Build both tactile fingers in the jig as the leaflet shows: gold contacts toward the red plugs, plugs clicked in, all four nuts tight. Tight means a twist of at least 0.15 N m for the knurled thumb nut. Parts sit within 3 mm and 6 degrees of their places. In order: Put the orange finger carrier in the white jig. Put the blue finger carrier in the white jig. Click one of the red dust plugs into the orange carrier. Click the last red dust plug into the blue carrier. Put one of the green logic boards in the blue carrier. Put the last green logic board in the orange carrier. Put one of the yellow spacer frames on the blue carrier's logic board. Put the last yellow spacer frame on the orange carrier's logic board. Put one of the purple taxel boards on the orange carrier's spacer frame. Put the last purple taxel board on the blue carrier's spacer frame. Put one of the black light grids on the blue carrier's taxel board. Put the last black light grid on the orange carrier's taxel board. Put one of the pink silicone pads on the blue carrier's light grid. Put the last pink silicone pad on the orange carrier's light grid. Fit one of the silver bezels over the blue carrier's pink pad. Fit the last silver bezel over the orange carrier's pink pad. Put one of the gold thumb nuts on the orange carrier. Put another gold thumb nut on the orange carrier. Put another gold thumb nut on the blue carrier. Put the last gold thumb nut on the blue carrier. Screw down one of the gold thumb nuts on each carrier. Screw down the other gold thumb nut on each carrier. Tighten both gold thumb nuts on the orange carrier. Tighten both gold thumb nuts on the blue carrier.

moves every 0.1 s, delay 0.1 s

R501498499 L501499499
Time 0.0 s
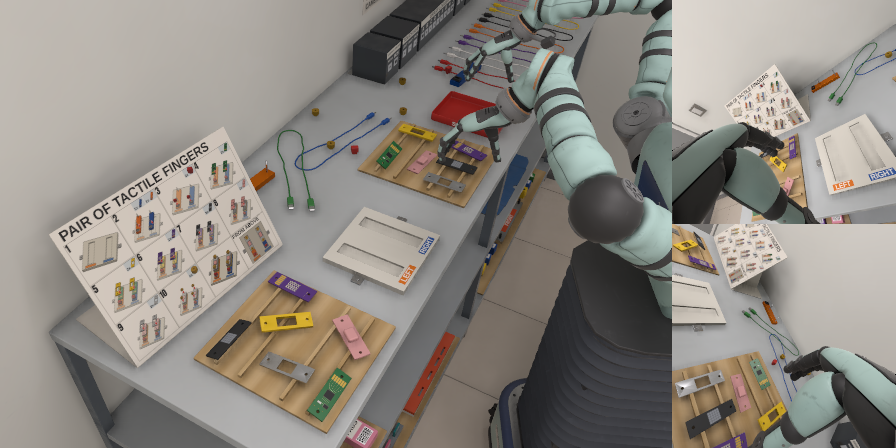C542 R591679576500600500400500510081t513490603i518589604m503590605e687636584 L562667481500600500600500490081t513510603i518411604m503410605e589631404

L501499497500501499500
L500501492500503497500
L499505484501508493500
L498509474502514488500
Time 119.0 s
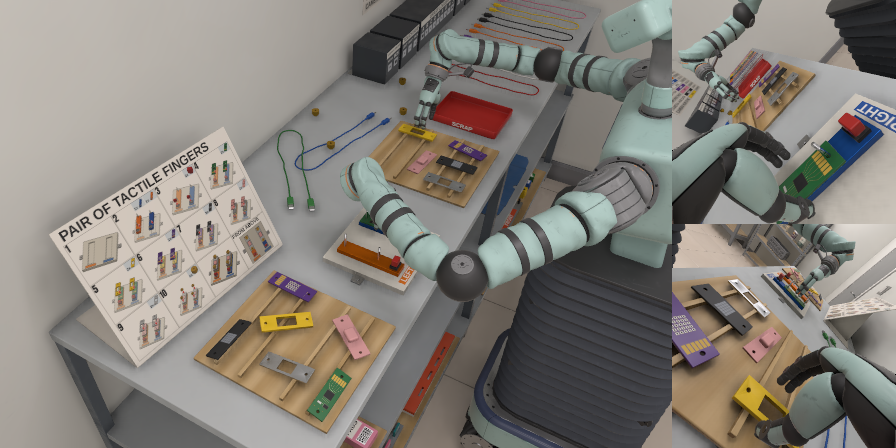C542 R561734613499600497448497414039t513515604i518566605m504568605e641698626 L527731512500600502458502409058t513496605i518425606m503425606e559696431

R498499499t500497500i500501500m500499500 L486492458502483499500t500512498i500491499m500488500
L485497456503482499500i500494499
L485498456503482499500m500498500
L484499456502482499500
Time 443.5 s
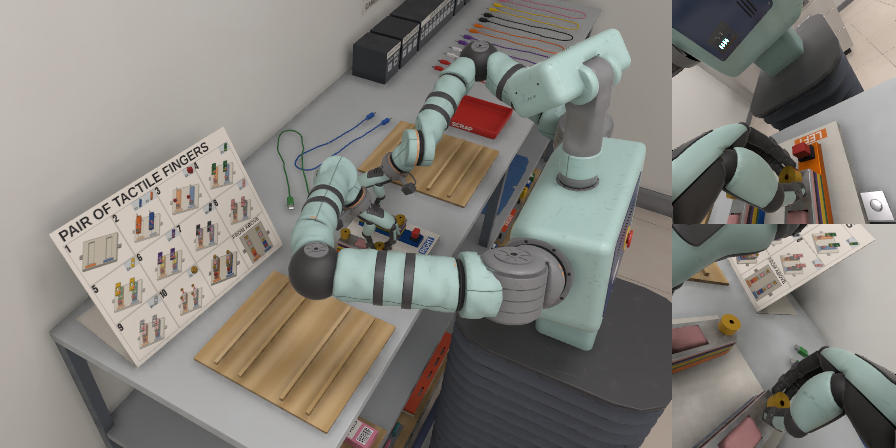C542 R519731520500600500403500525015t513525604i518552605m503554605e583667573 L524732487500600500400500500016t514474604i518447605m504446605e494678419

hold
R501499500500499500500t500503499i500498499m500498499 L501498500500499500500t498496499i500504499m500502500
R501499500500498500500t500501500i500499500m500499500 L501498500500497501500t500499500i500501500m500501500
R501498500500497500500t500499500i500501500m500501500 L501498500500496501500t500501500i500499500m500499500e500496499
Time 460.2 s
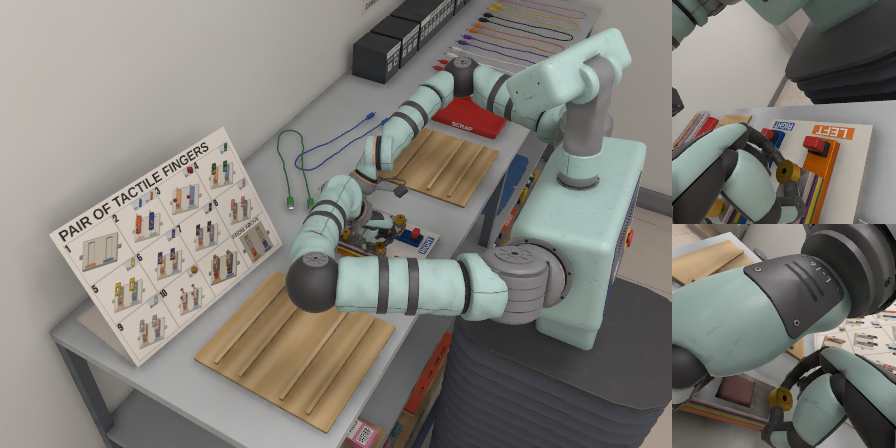C542 R506734498500600500421500439011t513522591i516554593m505537553e573673565 L524734489500600499414500449011t514477591i515445592m505463553e493674409

R501499499500463499500t500496500i500504500 L500499499500462501500t500504500i499497500
R501498499500456500500t500495500i499506499m500499504 L500498498500455501500t500503500i499497500
R501499500500455500500t500497499i499504499m500500505 L500498498500455501500
R501499500500455500500t500500499m500500505 L501498499501457500500m500500502
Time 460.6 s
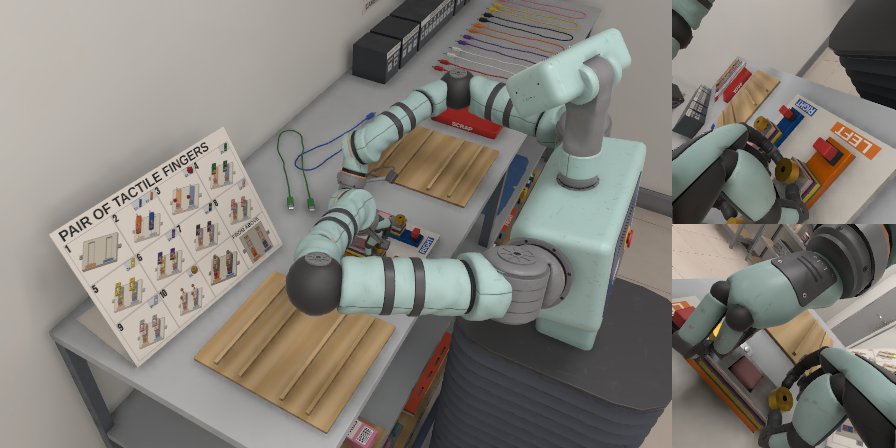C542 R506735498500600501470501404018t514517591i515559592m505537556e570682562 L523735488499600498460498408016t514480591i514441592m505463553e494665403

R501498499499457500500t500502500i499500500m500500505 L502498499501458500500m500500505
R501498499500470500500m500500504 L502498500502469500500
R501499499501487500500m500500504 L501498500m500500505
Rm500500502 L501498500500497500500m500500504
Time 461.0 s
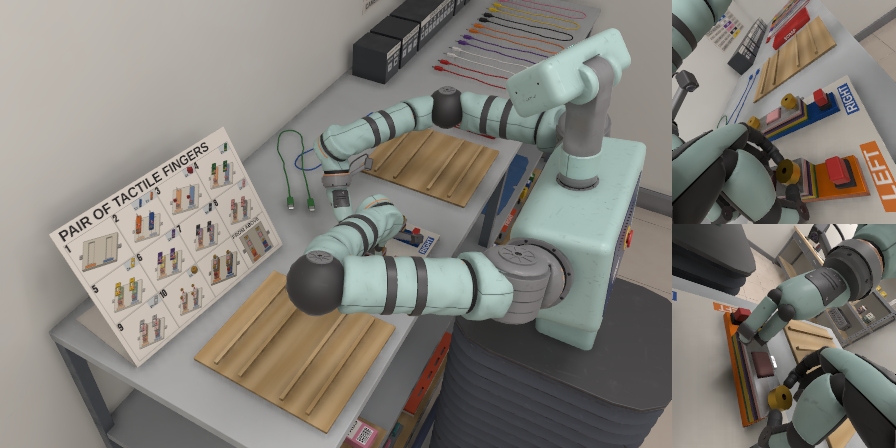C542 R506735498500600500514500401016t514519591i514559592m505537561e564686553 L523734488500600500502500400016t514480591i514441592m505463558e494666401

Lm500501504
hold
hold
Rt501504500i500496500 Lt501496500i501504500m500500501
R502498501t501505500i500495500 L502499500t501495500i501505500
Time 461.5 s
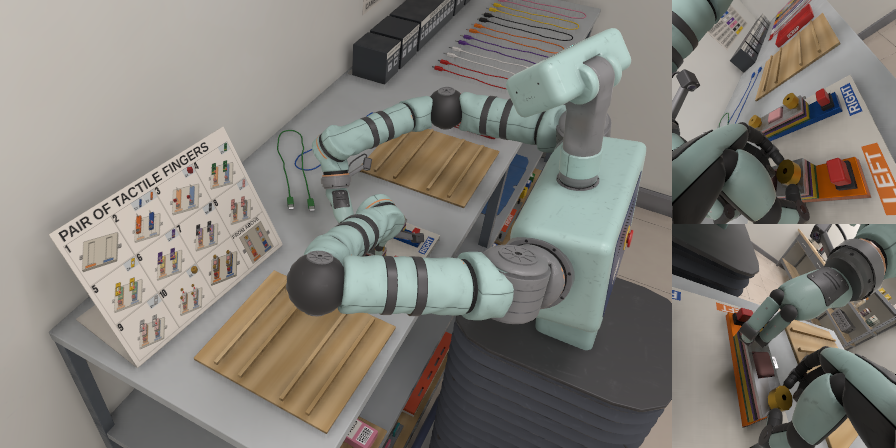C542 R506735498500600500514500401016t514520591i514559592m505537562e564685553 L523734488500600499503499400015t514480591i514441592m505464562e494666402

Ri501495500 Li501505500
Rt500498499i501495500 Li500506500
Rt500502498i500497498 Lt500499498i500504498
Rt501509496i502491495m500500498 Lt501492496i502510495m500500498
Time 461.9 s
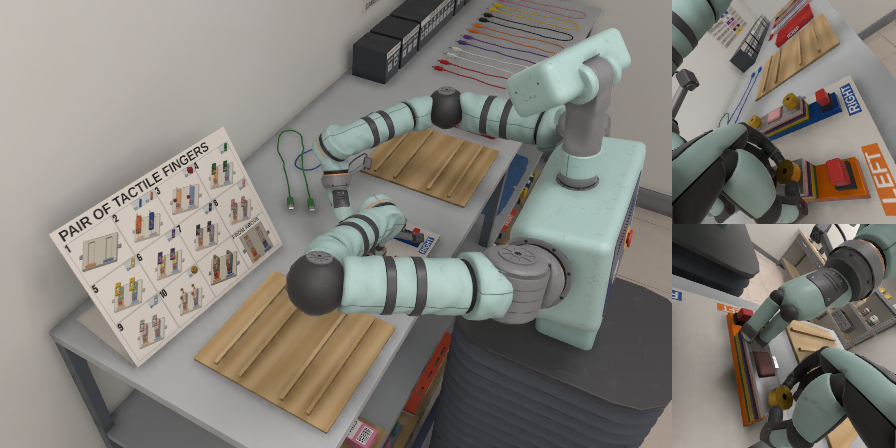C542 R506734498500600500514500401011t514521591i515554592m505537562e564685553 L524734488500600499503499400010t514477591i514446593m505464562e494666402

Rt502517493i503486491m500500497 Lt501485492i503515490m500500497
R501498500500503500500t502517493i503485491 L502499500500503501500t502484492i504516490
R502498500500518500500t502518492i502483491m500500497 L502499499500519501500t502482492i503518490m500500497
R502498500500534500500i501483490 L502499500500534500500m500500497
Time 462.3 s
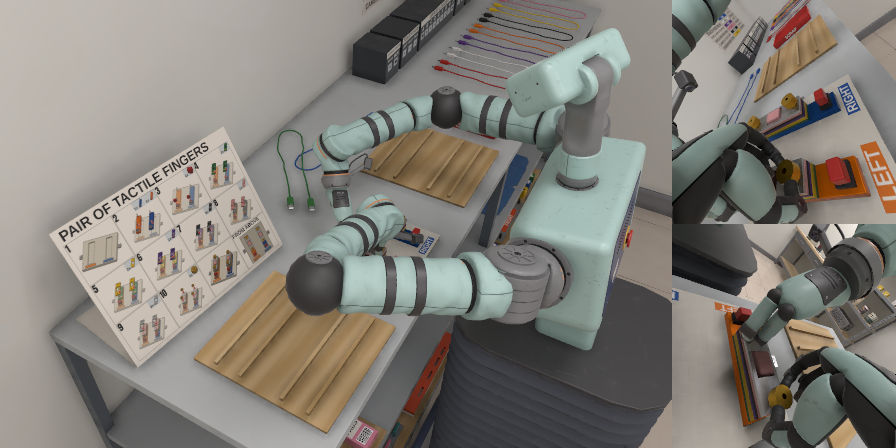C542 R506734498500600501503501400008t513524590i517553591m505537559e566685556 L524734488500600499490499400008t515476590i515446592m505464559e495664402

R502499501499540501500t504517491m500500497 L502499501500540500500
R501499500500542501500e515480520 L501499501500542500500m500500497
R501499500500543500500 L502499501500543500500
R501499500499542500500m500500498 L502499500501543499500
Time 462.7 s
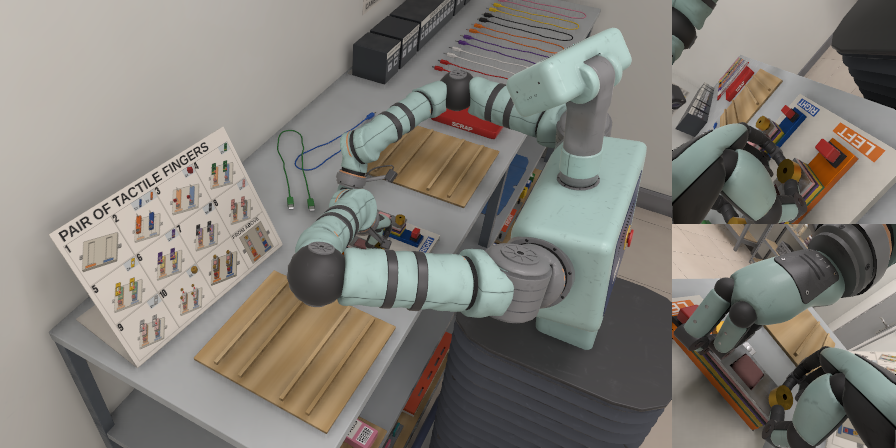C542 R506734498500600501443501418009t514524591i515553592m505537556e572676564 L524734489499600499434499425008t515476591i516446592m505463556e494667406

R502499499499529501500 L502499500501529499500i503518488m500500498
L502499500500511500500
Rm500501498
Lt501483491m500499499
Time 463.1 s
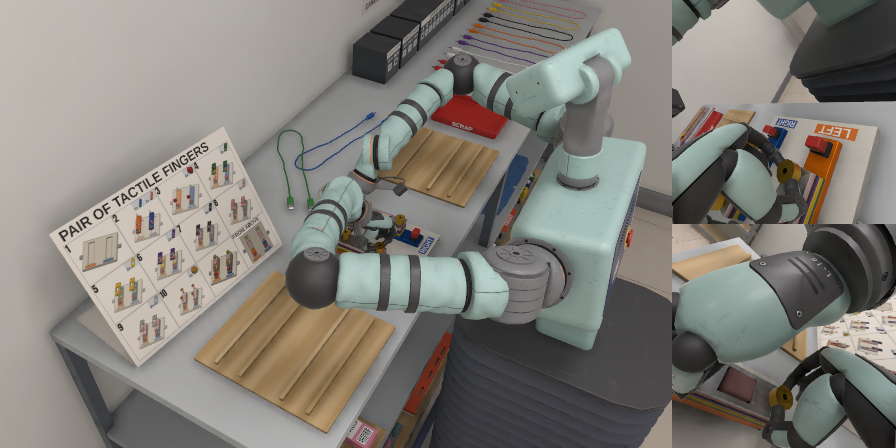C542 R506734498500600500424500435009t513524591i515553592m505537554e573671565 L524734489500600500416500445008t516476591i515447592m505463554e493671409

R501499498500500500500t503515493i503485492 L501499499500500500500t500485493i503516491
R501499498500502500500t501507497i501493497m500499500 L501499499500502500500t500493497i501507497
R501499498500505500500t500499500i500501500m500499501 L501499499500505500500t500501500i499500500m500501501
R501499498500505500500 L502499498500505500500t500501500i498499500
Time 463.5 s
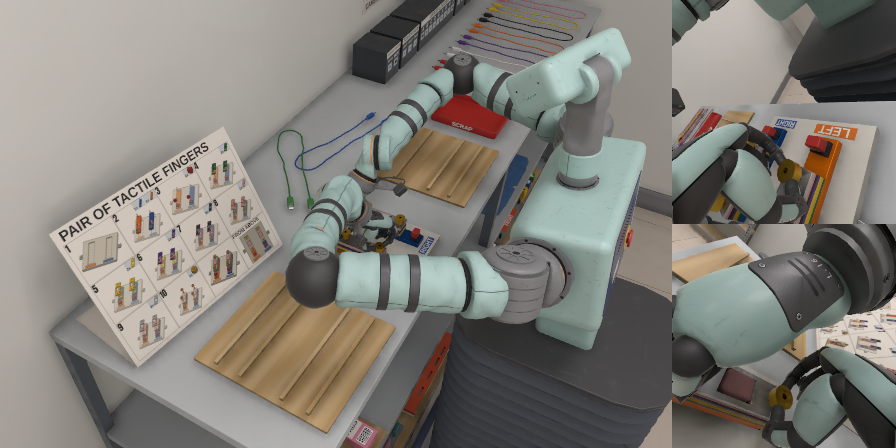C542 R506734498500600500421500439009t513524591i515553592m505537553e572670564 L524734489500600500414500448009t515476591i515446592m505463553e493672410

R500499499500501500500t500498500i499502500 Lt500502500i499498500
R500499499500485500500t500497500i500502500 L500499499500485501500t500503501i500498500
R501499499500466500500t500496500i500504500 L500499499500465501500t500504500i500496499
R501498499500457500500t500496500 L500499499500457501500e504473485
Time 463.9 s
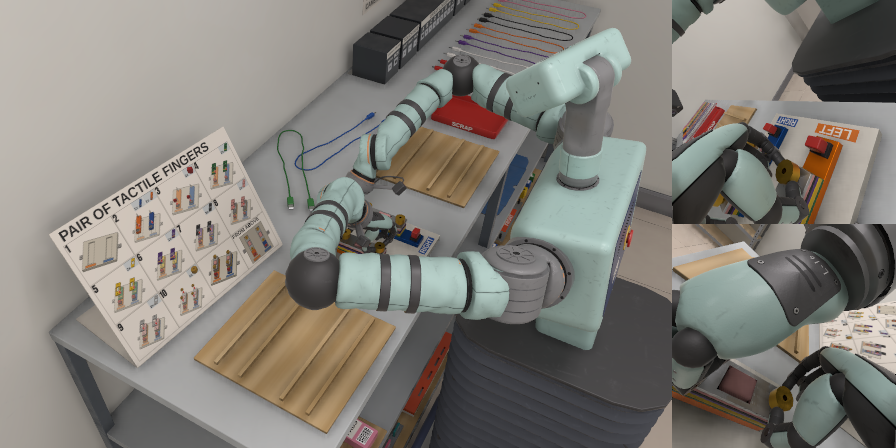C542 R506735498500600500437500422014t513520591i514556592m505537554e572674564 L524735488499600499429499430013t515479591i514443592m505464554e494669406

R501498499500457500500 L499498499501457500500t500501499i499496499
R501499499500459500500t500501500i499502500m500500504 L500498498501460500500i500499500m500500504
R502500499500461500500t501502500m500500505 L503498498500462500500t499499500m500500505e500503494
R502499499500465500500m500499506 L502498499501465500500m500500505
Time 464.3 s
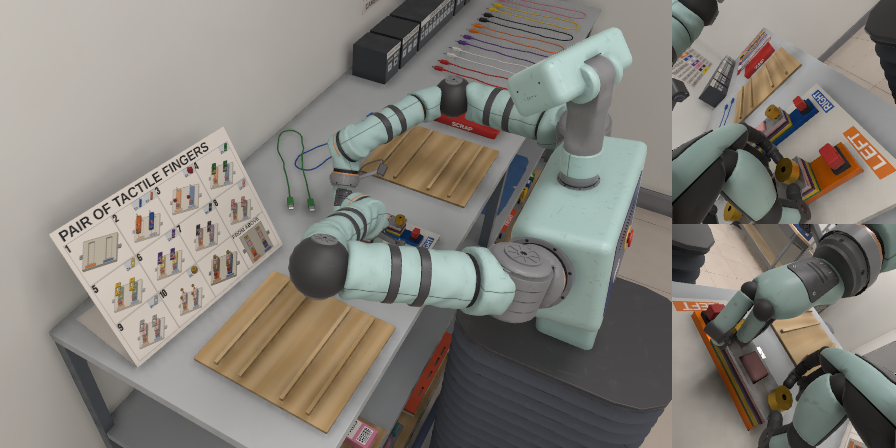C542 R506735498500600500495500400016t513519591i514559592m505537557e567683557 L524735488500600498482498402016t515480590i514441592m505464557e495661403

R501498499500478500500m500500505 L500498500502477500500m500500505
hold
hold
R502499501500500500500
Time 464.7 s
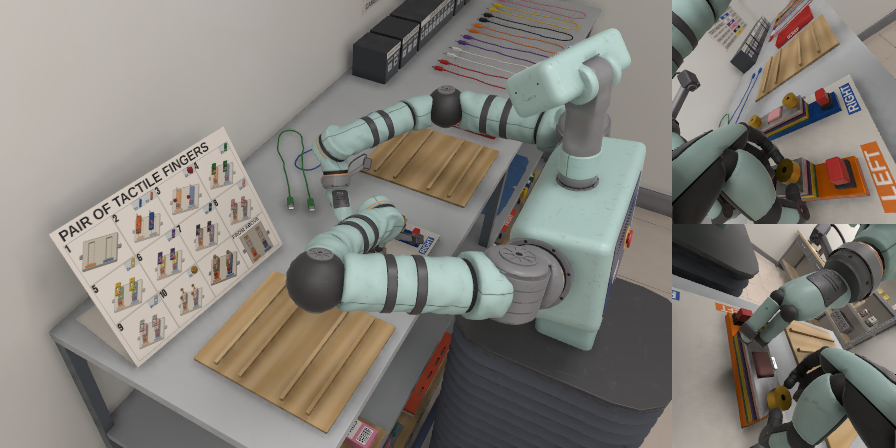C542 R506734498500600500514500401016t514520591i514559592m505537562e564685553 L524734488500600500502500400015t514480591i514441592m505464562e495664402

hold
hold
R501498500501500500500t501502500i501497500 Lt500498500i500503500
R501498500t501505500i501495500 L501498501t500495500i500505500
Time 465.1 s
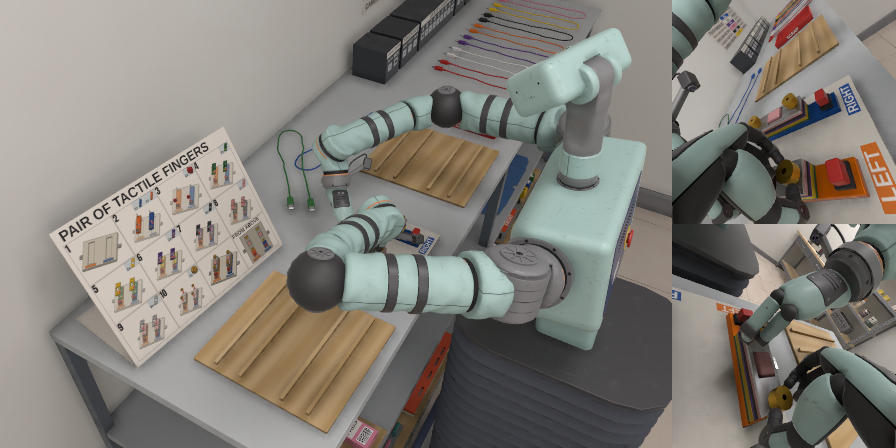C542 R506734498500600500515500401015t514520591i514559592m505537562e564685553 L524734488500600500502500400015t514480591i514441592m505464562e495664402

Ri501495500 Li500505500
Rt500499500i501495500 Li501505500
Rt500500499i500498499 Lt500500499i500502499
Rt500507497i501493496m500500499 Lt501493496i502507496m500499499
Rt501515493i502487492m500500497 Lt502486493i503513492m500500497
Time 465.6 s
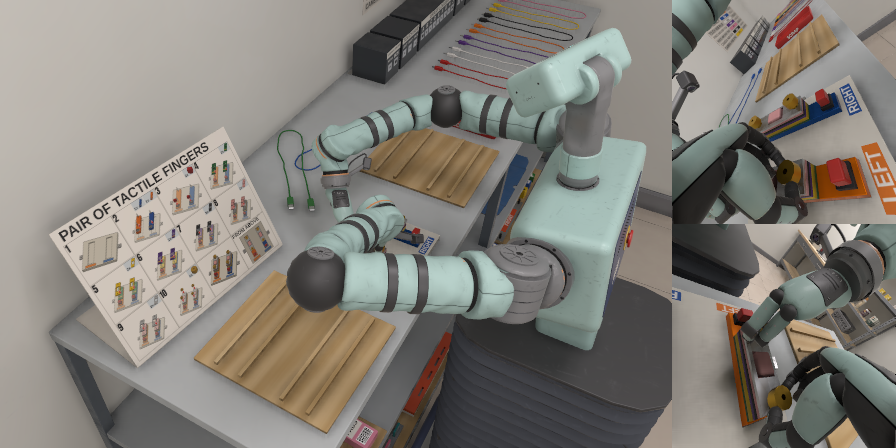C542 R506734498500600500515500401011t514522591i515554591m505537562e564685553 L523734488500600500502500400010t514477591i515446591m505464562e495664402

R502498500500503500500t502518492i503485491 L502499500500502501500t502483492i503515491
R502498500500517500500t502515493i503487493m500500497 L502499500499517500500m500500497
R502498500500532500500t502513495i502488495m500500497 L503499500499533500500t503482491i502517490m500500497e502487506
R502498501500539501500t502514494i502487494 L502499501500538501500e499501504
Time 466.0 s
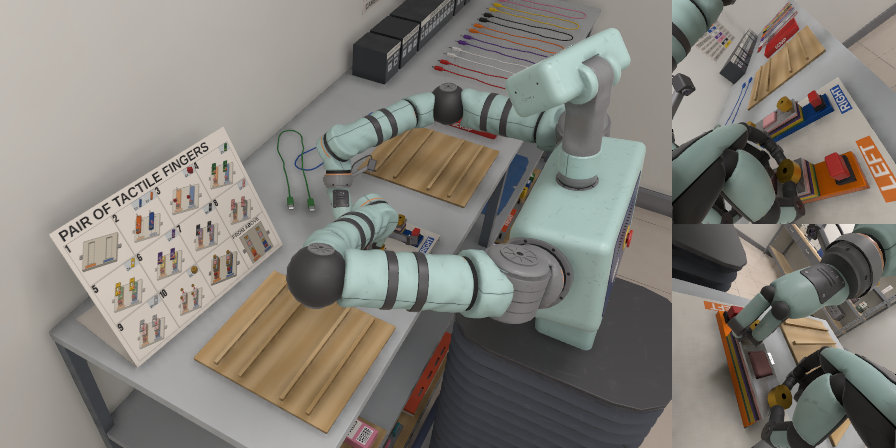C542 R506735498501600501489501401009t513523590i517553591m505537558e567683558 L524734488500600499477499403009t512476590i516446591m505464558e495661403

R502499500500541501500t503515493i501485493m500500497 L501499501500539501500m500500497
R501499500500542500500t504517491i503484491e509471512 L501499501500541500500
R502499500500542500500t504518491m500500498 L502499501500543499500
R502499499499531501500m500500498 L502499500501533499500m500500498
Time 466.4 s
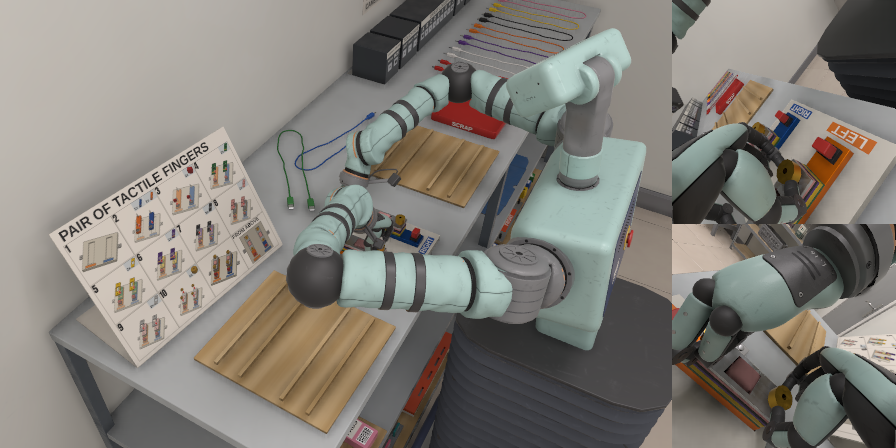C542 R506734498500600501432501426009t513523591i515553591m505537555e572671564 L524734489499600499425499434009t515476591i515446591m505464555e494669407

R502499498499514501500t504518491 L502499500501515499500
L501499500500504500500
Rm500501499 Lm500499499
R501498499
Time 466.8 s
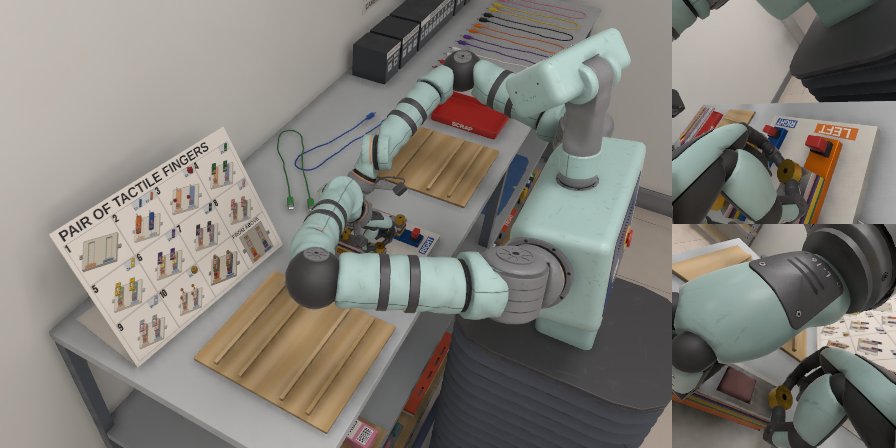C542 R506734498500600500424500435009t512524591i515553592m505537554e572668564 L524734489500600500416500445009t515476591i515447591m505463554e493671409

hold
hold
hold
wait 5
R501499499500503500500t504512494i502489494 L502499499500503500500t500488494i502512494
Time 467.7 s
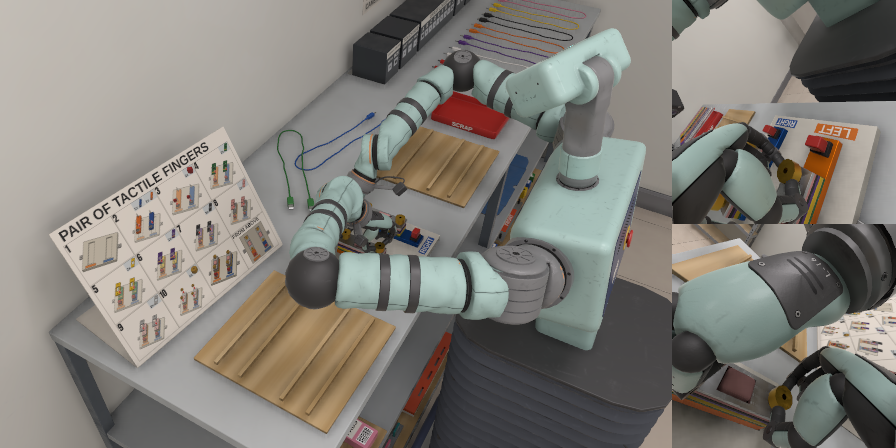C542 R506734498500600500424500435009t512524591i515553592m505538553e572668564 L524734489500600500416500445009t515476591i515447591m505463553e493671409

R501499498500506500500t501503499i501497499 L502499499500505500500t500497499i501503499
R501499498500505500500t500499500i500501500 L502499499500505500500t500501500i500499500
R501499498500500500500t499498500i500502500 L501499499500500501500t500502500i500498500
R501499498501483499500t499497500i499502500 L501499499500482501500t500503500i500497500
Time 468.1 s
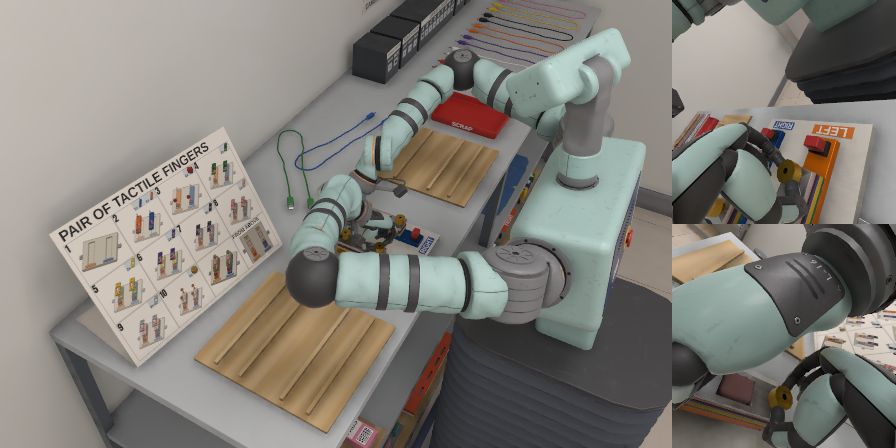C542 R506734498500600500421500439011t512522591i515555592m505538553e572667564 L524734489500600500414500449011t515477591i515446592m505463553e493672410

R501499499501465499500t499497500i499502500 L500499498500464500500t500503500i500497500
R501499499500458500500t500497500i500503500 L499499498500458500500t500504500i499497500
R501499499499458500500 L500498499500458501500t499501500i499497500m500501503
R501499500499459500500t501500500i500503500m500499504 L501498499501460501500m500501504
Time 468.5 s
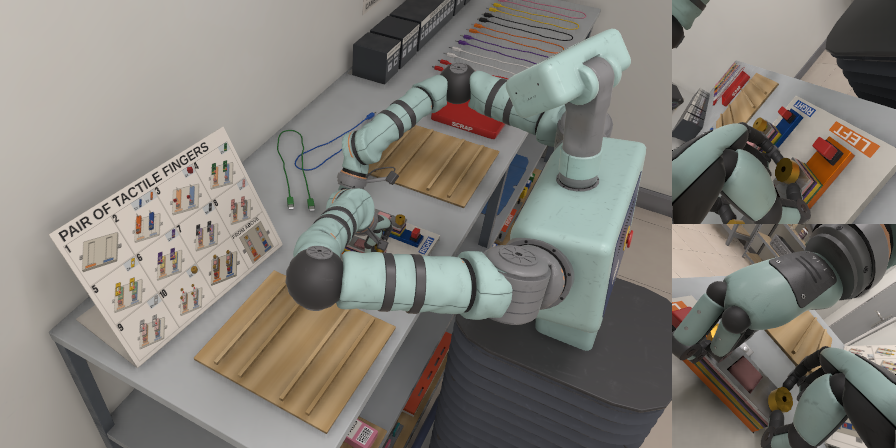C542 R506734498501600501467501406016t512519591i514558592m505538553e570679562 L523735488499600499457498410016t515481591i514442592m505463554e495662404

R501499500499460500500t502501500m500499506 L503498498501461500500i500499500m500500505e500503493
R501499499500465500500m500499506 L502498499501465499500m500500505
R501498499501480500500m500500505 L500498500501479500500m500500505
Rm500500504
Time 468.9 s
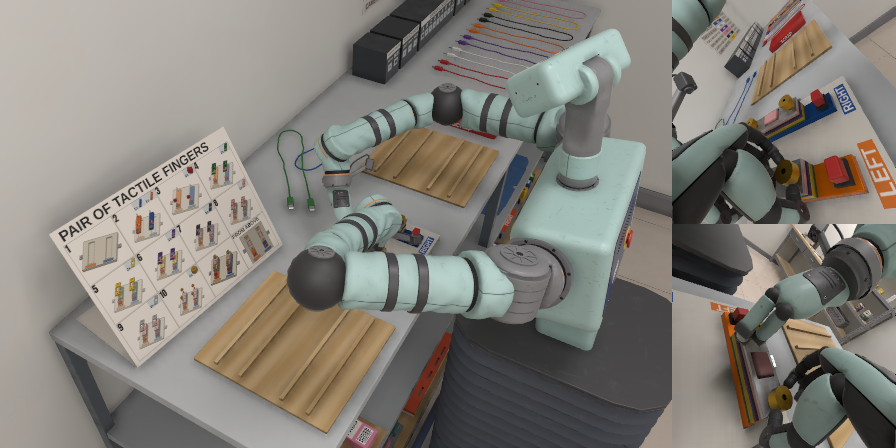C542 R506734498500600500514500401016t513519591i514559592m505536559e564684553 L523734488500600500502500400016t514480591i514441592m505463560e494664402

L502498501
Lm500500501
R502499500
Rt501501500i500498500 Lt500499500i500501500
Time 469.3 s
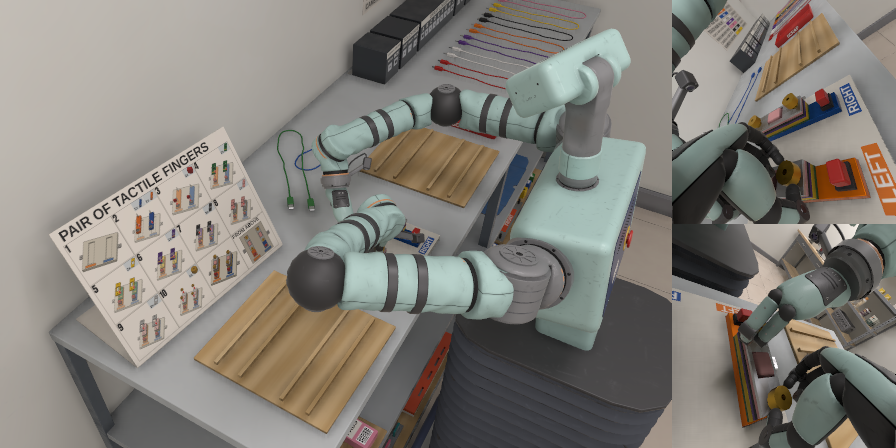C542 R506734498500600500514500401016t514520591i514559592m505536562e564684553 L524734488500600499503499400016t514480591i514441592m505464562e494664402

Rt501505500i500495500 Lt501495500i501505500
L501499500
Rt500502500i500494500 Li500505500
Rt500499499i500499499 L501499500501500500500t499502500i500503500
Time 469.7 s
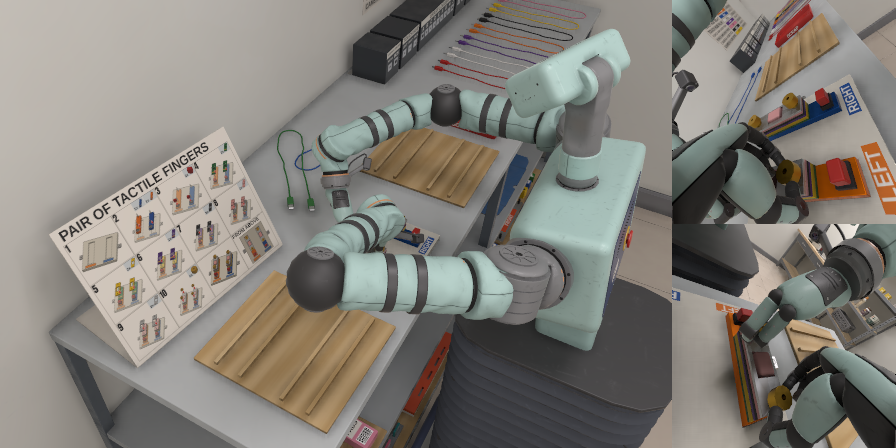C542 R506734498500600500514500401011t514522591i514555592m505536562e564684553 L524734488500600499503499400010t515477591i515446592m505464562e494664402

Rt500504497i501495497m500500499 Lt500496497i501505497m500500499
Rt501512495i502489494m500500497 Lt500488495i502511494m500500497
Rt502518492i503484491 Lt501485493i502513492
Rt502514494i503488493m500500497 L502498500500501501500t501491497i502508497m500500497
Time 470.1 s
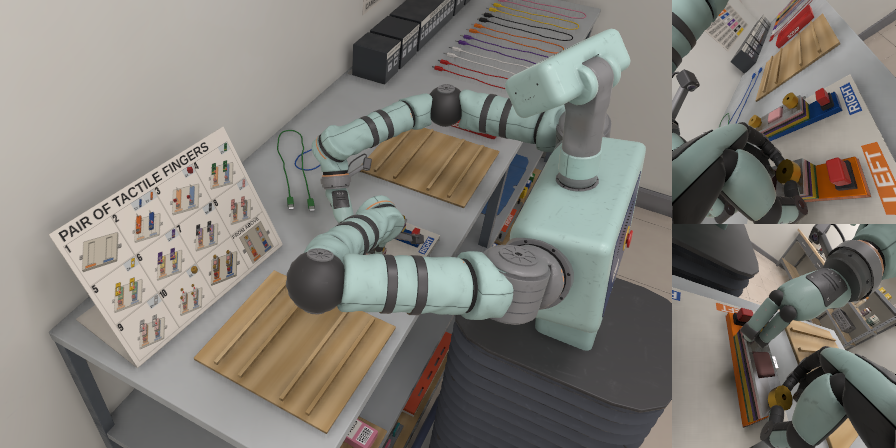C542 R506735498500600500514500401010t514523590i515553591m505537560e564684553 L523735488500600500503500400009t514476590i515447591m505464560e494665402

R502498500500512501500t501511496i501490496m500500497 L502498500499513501500t501492497i501508497m500500497
R502499500500529501500t501513495i500488495 L502499500499529500500
R503499501500538500500t502515493i500486493m500500497e516488523 L502499501500537500500m500500497e501493505
R502499501499540500500t502517492i503485492 L501499502500539500500t501490496i502511495e497514505
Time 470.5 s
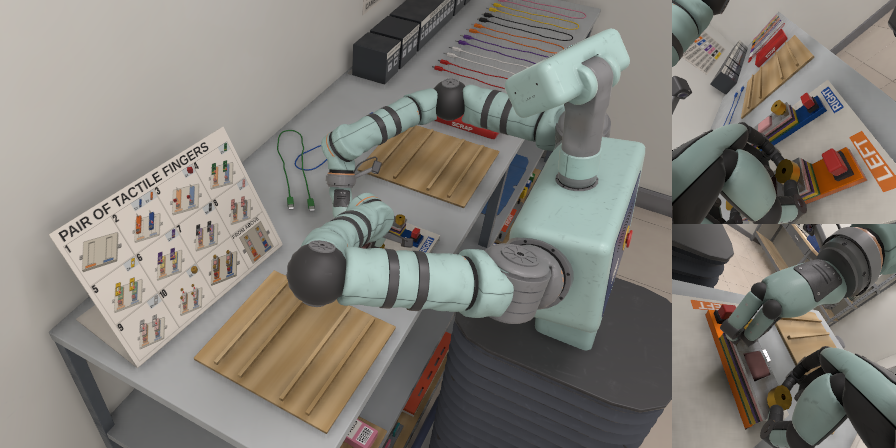C542 R506734498500600501478501402009t514523591i515553591m505537557e568681560 L524735488499600499467499406009t514476590i515447591m505463557e495661403

R501499500500541501500t502518491i503483490m500500498 L501499501500540500500t502487494i503513493m500500497
R502499499500542501500m500500498 L502498500500543499500t501485493i503515492
R503499499499536500500 L502498501500538499500t502484492i503516491
R503499498499520500500m500501498 L502498500501520500500t503483492i502517490m500499499
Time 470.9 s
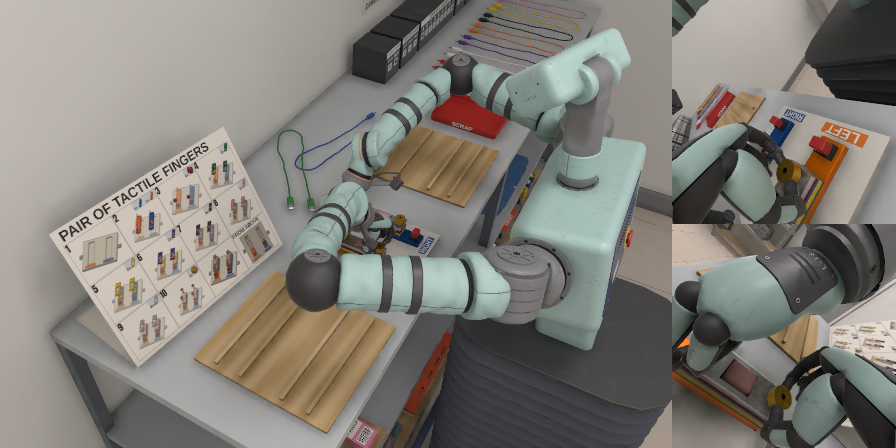C542 R506734499500600501427501431009t514523591i516553592m505537554e572667563 L524734489500600500419500441008t514476590i516447592m505463554e493671408

Lm500499499
L501498500500501500500
L501498500500500500500t502484492
hold
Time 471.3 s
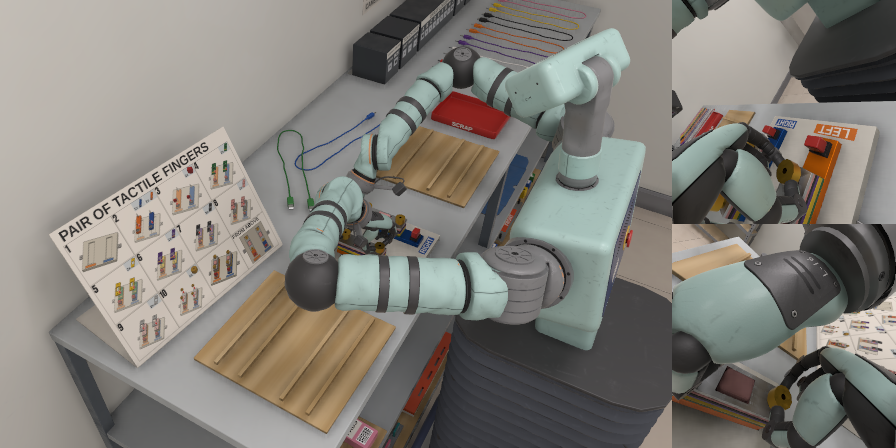C542 R506734498500600501424500436009t513523591i517553592m505538553e572665563 L524734489500600500416500445009t515476591i515447592m505463553e493672409

Lt502483491
R502498499
Rt504518490
hold
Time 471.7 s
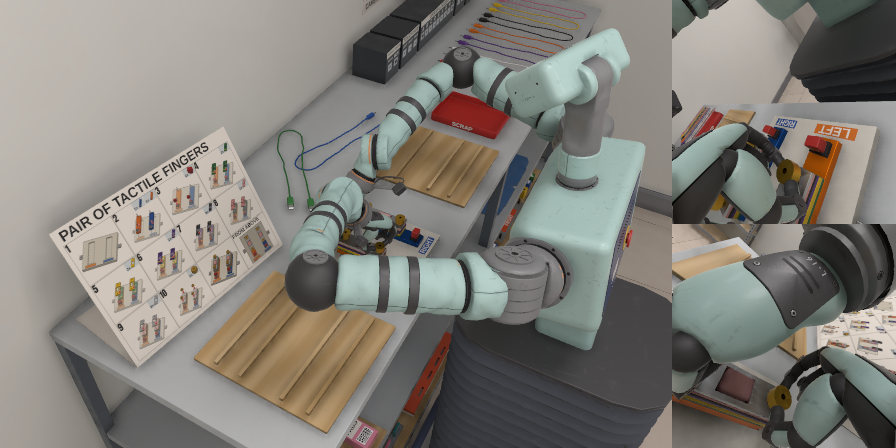C542 R506734499500600501424501435009t513523591i517553592m505538553e572665563 L524734489500600500417500445009t515476591i515447592m505463553e493672408

hold
R502498500
hold
hold
hold
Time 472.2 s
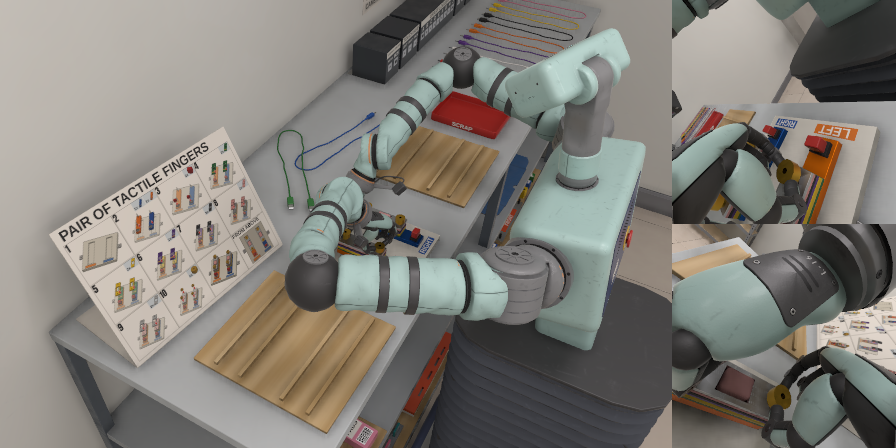C542 R506734499500600501424500435009t514524591i517553592m505538553e572665563 L524734489500600500417500445009t515476591i515447592m505463553e493672408

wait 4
R502499498500503500500t504516491 L501499500500503500500t502484493i503515491
R502500497499505500500t502508497i500492497 L501499499500505501500t501493497i502508496
R502500497499505500500t500499500i500500501 L501499499499505501500t499500500i499500500
R502500498500500500500i500501500 L502499499499500500500t500501500i499499500
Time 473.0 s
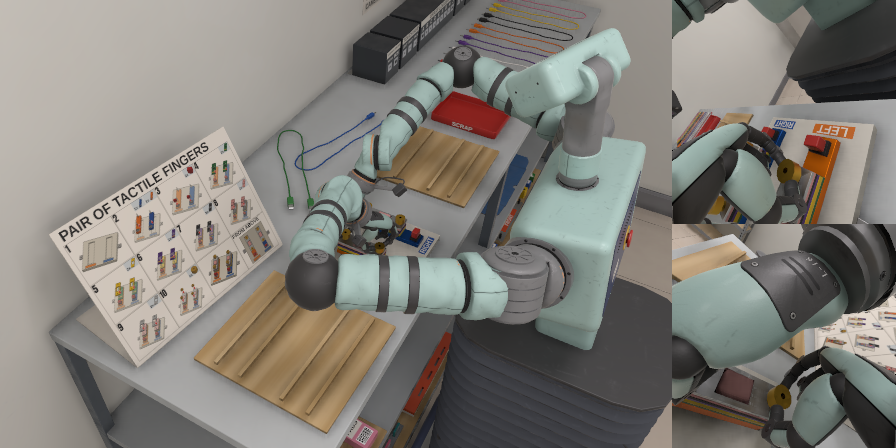C542 R506734498500600500420500440010t514523591i517553592m505538553e572665563 L524734489500600500414500450009t515476591i516447592m505463553e493672410

R502499498501483500500t500498500i500502500e500520503 L501499499500483500500t500502500i499498500
R501499498501467500500t500497500i500503499 L500499499500466500500t500503500i500498500
R501499498500460500500t500496500i500504500 L499498499500459501500t500504500i499496500
R501499499499458500500t500496500 L499498498500458501500
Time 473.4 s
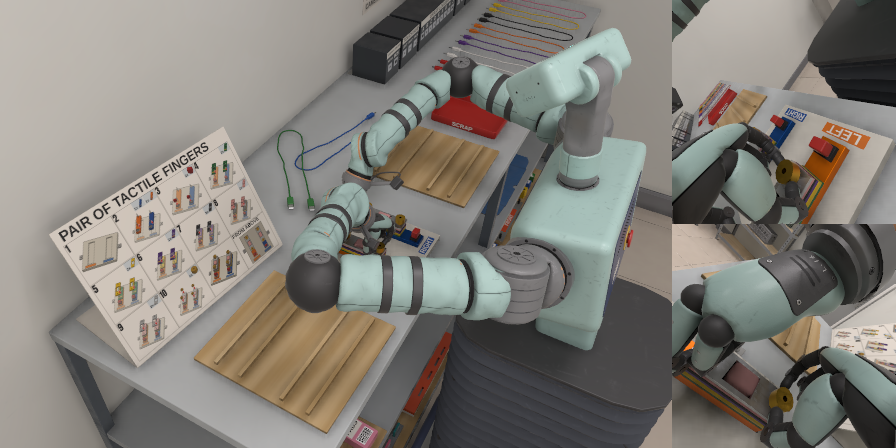C542 R506734498500600501451501413014t513520591i517556592m505538553e571675563 L524735488499600499442498419014t514479591i515444592m505463553e494666404

R501499500499459500500 L501498498501460500500t500501500
R501499499500460500500t500500499i499502500m500499503 L503499498501461500500i500498500m500501504e500505493
R501499499500464500500t500502499i498501499m500499506 L502498499501464500500i500499500m500500505
R501499499500479500500m500499506 L500497500502478500500m500500506
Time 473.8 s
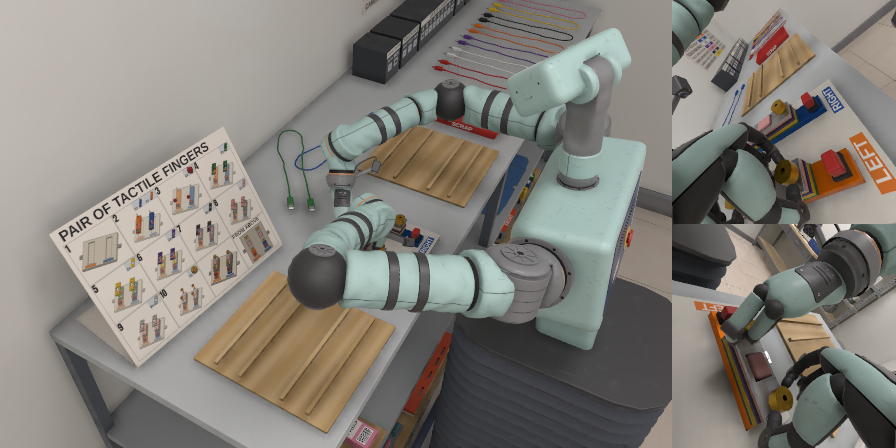C542 R506735498500600499509499400017t513518591i516559592m505537555e565684555 L524735488500600499496499400016t514480591i514441592m505463556e494665402

R501498500501493501500m500500505 Lm500500505
Ri499500500m500500504 Lm500500504
L502499501
Rm500500502 Lm500500502
